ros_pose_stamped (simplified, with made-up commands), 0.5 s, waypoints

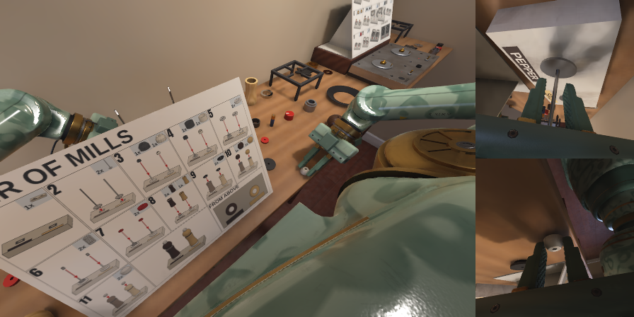R 232 -373 21, 9 60 -79, -99 14 0, 23. L 548 -28 70, -18 -62 -76, 96 -29 0, 24. Base. Head -39 53. Camera 148 -47 428, 47 -38 -80, -63 -78 0
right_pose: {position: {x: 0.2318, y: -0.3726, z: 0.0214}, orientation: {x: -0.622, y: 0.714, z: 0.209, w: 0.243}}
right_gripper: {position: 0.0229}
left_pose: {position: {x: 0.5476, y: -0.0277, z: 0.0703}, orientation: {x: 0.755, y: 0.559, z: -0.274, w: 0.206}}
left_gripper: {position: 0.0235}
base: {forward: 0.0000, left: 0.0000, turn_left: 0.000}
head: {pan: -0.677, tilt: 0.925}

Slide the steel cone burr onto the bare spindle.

right_pose: {position: {x: 0.2522, y: -0.3664, z: 0.0738}, orientation: {x: -0.602, y: 0.731, z: 0.205, w: 0.246}}
right_gripper: {position: 0.0000}
left_pose: {position: {x: 0.5557, y: 0.0229, z: 0.0837}, orientation: {x: 0.742, y: 0.576, z: -0.269, w: 0.213}}
left_gripper: {position: 0.0485}
base: {forward: 0.0000, left: -0.0002, turn_left: 0.000}
